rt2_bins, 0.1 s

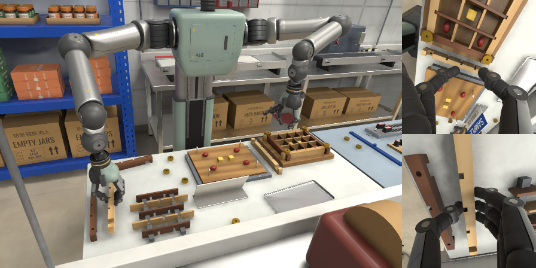R 514 -477 47, 0 8 -100, 5 100 8, 12, tips 0 -15 144, 23 14 146, 0 14 146, -23 14 146. L 379 273 172, 0 -1 -100, 95 30 0, 28, tips 0 24 145, 23 -101 131, 0 -22 147, -23 -103 129. Base. Camera 1255 -424 713, -82 29 -50, 31 95 4

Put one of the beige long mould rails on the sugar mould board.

0 123 138 138 127 127 133 255 128 128 128 128 128 128 128 128 128 128 128 128 128 128 128 128 128 128 198 128 128 128 128 128 128 128 128 128 128 128 128 128 128 128
